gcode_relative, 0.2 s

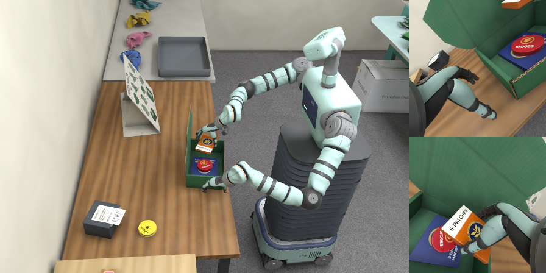R 589 52 146, 5 11 -99, 88 -47 0, 70, tips 13 -3 105, 18 80 106, 3 81 105. L 573 261 54, -4 -21 -98, -98 17 0, 75, tips 13 4 105, 18 -83 105, 3 -83 105. Base. Camera 807 1341 1292, -12 -75 -65, -99 12 4

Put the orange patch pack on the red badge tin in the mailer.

T1 G91 G1 X4.6 Y19.8 Z-20.1 A0.0 B0.0 C0.0 S55.4
T2 G91 G1 X0.0 Y0.0 Z0.0 A0.0 B0.0 C0.0 S74.3
